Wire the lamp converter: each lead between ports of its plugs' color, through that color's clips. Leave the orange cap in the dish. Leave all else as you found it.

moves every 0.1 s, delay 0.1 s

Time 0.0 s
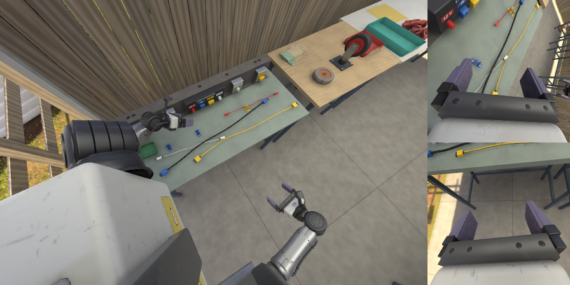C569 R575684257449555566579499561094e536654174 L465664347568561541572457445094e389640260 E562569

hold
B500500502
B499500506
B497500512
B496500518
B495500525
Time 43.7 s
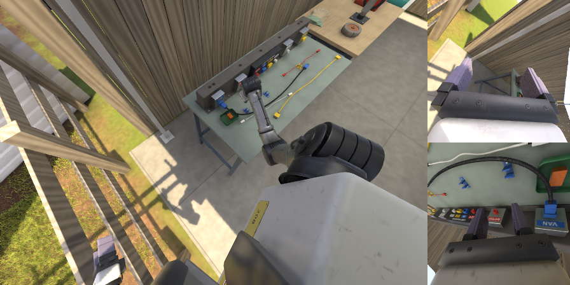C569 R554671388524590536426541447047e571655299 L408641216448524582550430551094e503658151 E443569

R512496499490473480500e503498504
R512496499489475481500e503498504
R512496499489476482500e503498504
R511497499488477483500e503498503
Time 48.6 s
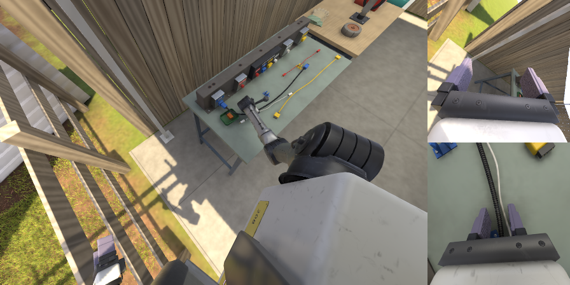C569 R572706387556579526543500410026e573654299 L408641216448524582550430551094e503658151 E443569

hold
hold
hold
hold
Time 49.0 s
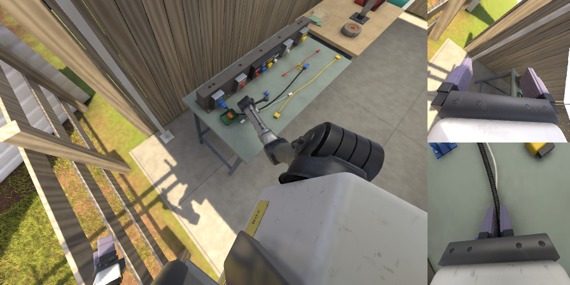C569 R572706387556579526543500410009e573654299 L408641216448524582550430551094e503658151 E443569

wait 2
R500491501e499501498
R499482501e500501497
R497477500501499500500
R495477499501497499500
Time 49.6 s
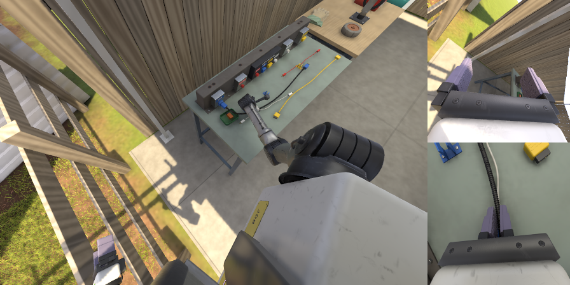C569 R572699387556578528544501410009e573655298 L408641216448524582550430551094e503658151 E443569

R489481497502494497500
R482486496503491494500
R474493494504488493500
R468497493504485493500
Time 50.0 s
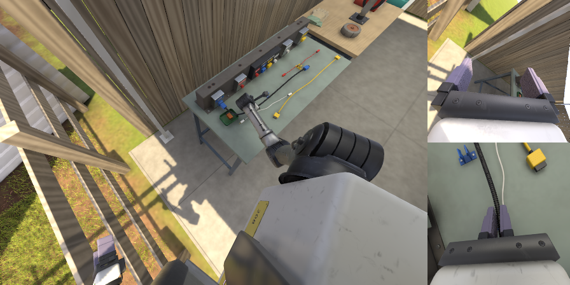C569 R564694386557572539557500418009e575655296 L408641216448524582550430551094e503658151 E443569

R469498494506484492500
R471499496507485493500
R475503497506488495500
R480507498504491496500
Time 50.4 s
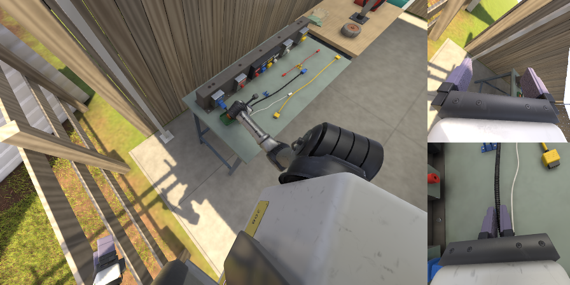C569 R554694384554563556572500430009e576656293 L408641216448524582550430551094e503658151 E443569

R487510499502495498500
R492511499501498499500
R495509500501499500500
R496506500
